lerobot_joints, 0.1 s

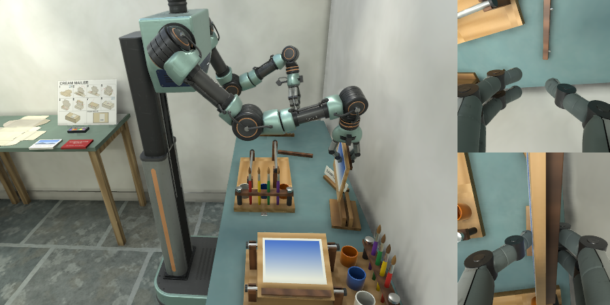R joints 39 1 68 16 -105 7, 616 -193 217, 3 24 -97, 100 -7 1, 1, tips 0 -7 145, 12 11 146, -12 11 146. L joints 16 18 108 38 -112 -94, 498 245 253, 13 -30 -95, 33 91 -24, 26, tips 0 22 145, 12 -21 147, -12 -21 146. Torso joints 865. Base. Camera 355 -1141 767, -12 87 -48, 99 10 -6
{"right_j1.pos": 39.0, "right_j2.pos": 1.4, "right_j3.pos": 67.9, "right_j4.pos": 15.5, "right_j5.pos": -104.6, "right_j6.pos": 7.4, "right_grip.pos": 1, "right_thumb_x.pos": 0.0, "right_thumb_y.pos": -7.2, "right_thumb_z.pos": 144.6, "right_index_x.pos": 11.5, "right_index_y.pos": 11.2, "right_index_z.pos": 145.8, "right_middle_x.pos": -11.5, "right_middle_y.pos": 10.9, "right_middle_z.pos": 146.2, "left_j1.pos": 16.1, "left_j2.pos": 17.6, "left_j3.pos": 107.6, "left_j4.pos": 37.7, "left_j5.pos": -111.8, "left_j6.pos": -94.0, "left_grip.pos": 20, "left_thumb_x.pos": 0.0, "left_thumb_y.pos": 21.8, "left_thumb_z.pos": 145.2, "left_index_x.pos": 11.5, "left_index_y.pos": -21.1, "left_index_z.pos": 146.6, "left_middle_x.pos": -11.5, "left_middle_y.pos": -21.1, "left_middle_z.pos": 146.3, "t1.pos": 864.7, "forward.pos": 0.0, "left.pos": 0.0, "turn_left.pos": 0.0}

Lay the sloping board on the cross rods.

{"right_j1.pos": 34.7, "right_j2.pos": 1.6, "right_j3.pos": 73.0, "right_j4.pos": 26.1, "right_j5.pos": -104.0, "right_j6.pos": 9.5, "right_grip.pos": 0, "right_thumb_x.pos": 0.0, "right_thumb_y.pos": 22.3, "right_thumb_z.pos": 125.0, "right_index_x.pos": 11.5, "right_index_y.pos": -11.4, "right_index_z.pos": 134.3, "right_middle_x.pos": -11.5, "right_middle_y.pos": -13.9, "right_middle_z.pos": 133.3, "left_j1.pos": 18.7, "left_j2.pos": 15.7, "left_j3.pos": 104.9, "left_j4.pos": 41.8, "left_j5.pos": -111.8, "left_j6.pos": -72.0, "left_grip.pos": 20, "left_thumb_x.pos": 0.0, "left_thumb_y.pos": 21.9, "left_thumb_z.pos": 145.2, "left_index_x.pos": 11.5, "left_index_y.pos": -20.9, "left_index_z.pos": 146.0, "left_middle_x.pos": -11.5, "left_middle_y.pos": -21.2, "left_middle_z.pos": 146.2, "t1.pos": 864.8, "forward.pos": 0.0, "left.pos": 0.0, "turn_left.pos": 0.0}
